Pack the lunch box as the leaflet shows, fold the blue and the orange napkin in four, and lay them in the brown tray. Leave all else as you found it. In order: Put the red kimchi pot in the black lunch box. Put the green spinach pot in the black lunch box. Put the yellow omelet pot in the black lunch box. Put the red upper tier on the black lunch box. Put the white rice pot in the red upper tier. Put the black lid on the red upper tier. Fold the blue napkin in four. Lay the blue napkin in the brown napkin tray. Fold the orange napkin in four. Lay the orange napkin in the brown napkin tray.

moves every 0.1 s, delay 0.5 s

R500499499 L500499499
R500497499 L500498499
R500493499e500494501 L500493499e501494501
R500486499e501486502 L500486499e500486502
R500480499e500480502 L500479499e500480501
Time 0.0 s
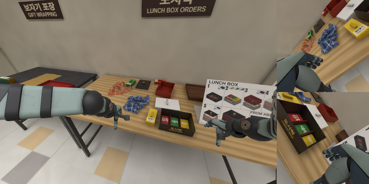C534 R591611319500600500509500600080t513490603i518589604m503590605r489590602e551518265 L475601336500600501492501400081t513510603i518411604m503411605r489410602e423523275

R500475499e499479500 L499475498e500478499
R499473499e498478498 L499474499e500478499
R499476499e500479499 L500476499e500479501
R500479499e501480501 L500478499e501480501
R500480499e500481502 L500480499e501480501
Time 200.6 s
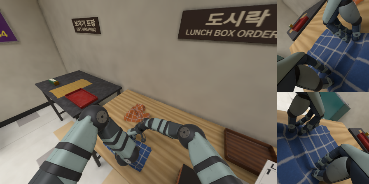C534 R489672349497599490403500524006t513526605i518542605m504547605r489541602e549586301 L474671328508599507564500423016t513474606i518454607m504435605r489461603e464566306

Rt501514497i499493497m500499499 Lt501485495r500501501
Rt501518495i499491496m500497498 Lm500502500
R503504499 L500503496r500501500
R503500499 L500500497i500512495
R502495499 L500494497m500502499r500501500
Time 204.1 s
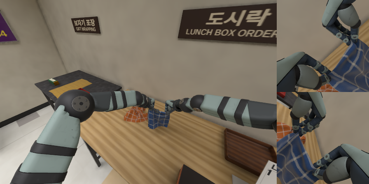C534 R552618368494598518489481598000t513527605i521538604m503541605r490538602e590546279 L527617374513598514450519415004t511466604i519457606m504441604r489455602e460548300

L497499499501500500500
hold
L498500499500500500500
hold
hold
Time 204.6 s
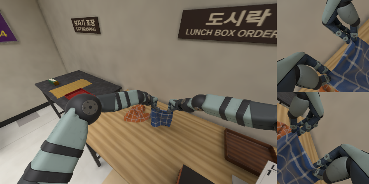C534 R555618369495598519494480598000t513528605i521538604m503541605r490538602e591547279 L529617376514598514446520418004t511466604i519457606m504441604r489455602e462551300

hold
hold
hold
hold
hold
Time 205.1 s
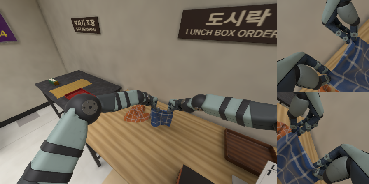C534 R555618369495598519494480598000t513528605i521538604m503541605r490538602e591547279 L529617376514598515446520418004t511466604i519457606m504441604r489455602e462551300

hold
hold
hold
hold
hold
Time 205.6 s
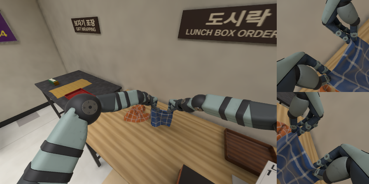C534 R555618369495598519494480598000t513528605i521538604m503541605r490538602e591547279 L529617376514598515446520418004t511466604i519457606m504441604r489455602e462551300

hold
hold
hold
hold
hold
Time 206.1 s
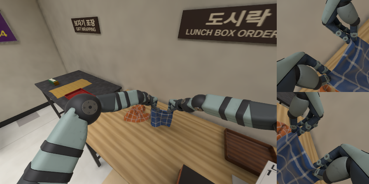C534 R555618369495598519494480598000t513528605i521538604m503541605r490538602e591547279 L529617376514598515446520418004t511466604i519457606m504441604r489455602e462551300

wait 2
B500498499
B499492495
B498482489
B496472483
B495464478
B494456473
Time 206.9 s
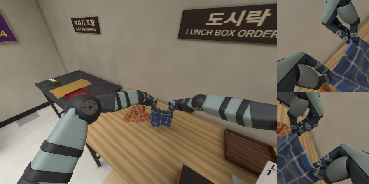C534 R555618369495598519494480598000t513528605i521538604m503541605r490538602e591547279 L529617376514598515446520418004t511466604i519457606m504441604r489455602e462551300

B493450469
Lm500501500 B492445467
B491442464
B491440463
B491439462
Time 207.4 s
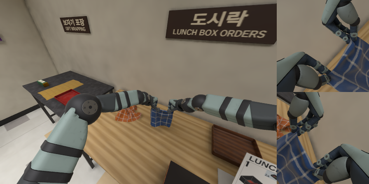C534 R555618369495598519494480598000t513528605i521538604m503541605r490538602e592547279 L530617376514598515446520418004t511466604i519457606m504441604r489455602e462551300

B491440463
B491442464
R498499498 B492446466
B493451470
B494457474
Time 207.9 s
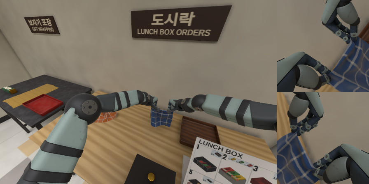C534 R555618369495598519494480598000t513528605i521538604m503541605r490538602e591547279 L529617376514598515446520418004t511466604i519457606m504442604r489455602e461551300

B495465479
B496474483
B498483489
B499492495
hold
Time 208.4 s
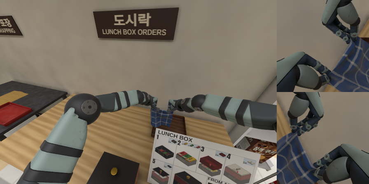C534 R554618369495598520494480598000t513528605i521538604m503541605r490538602e589547280 L528617376514598515446520418003t511466604i519457606m504442604r489455602e460551301

hold
hold
hold
hold
hold
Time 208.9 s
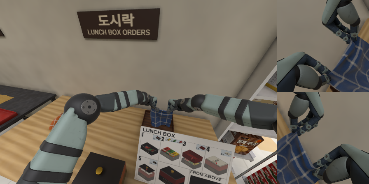C534 R554618369495598519494480598000t513528605i521538604m503541605r490538602e589547280 L528617376514598515446520418003t511466604i519457606m504442604r489455602e460551301

hold
L497499499
hold
L499499498
hold
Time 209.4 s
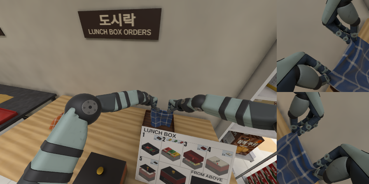C534 R554618369495598519494480598000t513528605i521538604m503541605r490538602e590547279 L529617376514598515446520418003t511466604i519457606m504442604r489455602e461551300

R499499503 L498499503503500499500
R498499510501500500500 L497500509506500498500
R496500518502500499500 L495501517511500497500
R495501525502500499500 L494501524515500496500
R495502528502500499500 L494503527517500496500
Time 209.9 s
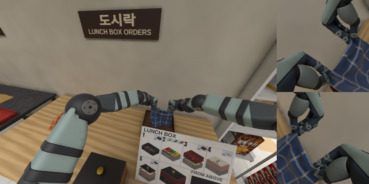C534 R555618369495598519494480598000t513528605i521538604m503541605r490538602e591547279 L529617376514598515446520418003t511466604i519457606m504442604r489455602e462551300

R496501529503500499500 L494503528517500496500
R499504529504500499500 L497506527516500496500
R501509527505499499500 L499510526514500496500
R503515525505500499500 L501516524512500497500
R504519522506500499500 L503520522509500498500
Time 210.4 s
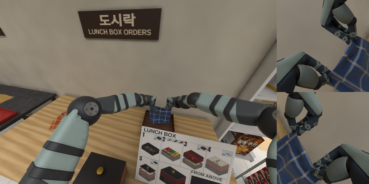C534 R553619380496598522494478597000t513528605i521538604m503541605r490538602e584550286 L528618387519592535448540424003t511466604i519457606m504442604r489455602e461556303

R503521515505500499500 L503522516506500499500
R502521508503500499500 L501522508
R501520500 L499520499500500500500
R499520493499500500500 L497518492496500501500
R497518487496500501500 L495516487491500502500
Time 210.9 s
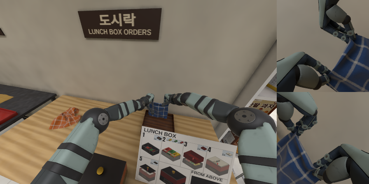C534 R554625395498596529493470595000t513528605i521538604m503541605r490538602e576561293 L529624402525580554451559436003t511466604i519457606m504442604r489455602e465575306

R496517483493500502500 L494516483487500503500
R496515481492500502500 L494515480484500504500
R495516479490500502500 L494515479482500504500
R494517477488500503500 L493516477482500504500
R494520475486500503500 L492518475482500504500
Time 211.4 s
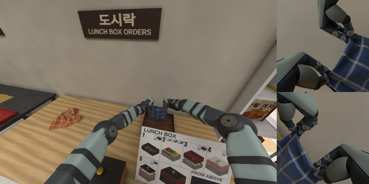C534 R554637395498596529493471595000t513528605i521538604m503541605r490538602e575567295 L529636402523583550450555433003t511466604i519457606m504442604r489455602e468585305

R494522474485500504500e500510502 L492521473482499505500
R493524472483500504500 L492522472482500505500
R494523472482500504500 L492522472482500504500
R493520473483500504500 L492520473483500504500
R493517475485500504500 L492518474485500504500
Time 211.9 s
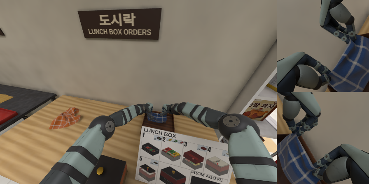C534 R552647384492599509494490599000t513528605i521538604m503541605r490538602e576567295 L526646390517596522447527420003t511466604i519457606m504442604r489455602e467579306

R494515477487500503500 L493514476486500504500
R496511481489499502500 L494510480489500503500
R497507485492500502500 L496507485492500502500
R498503491495500501500 L497503491495500501500
R499501495 L498500495
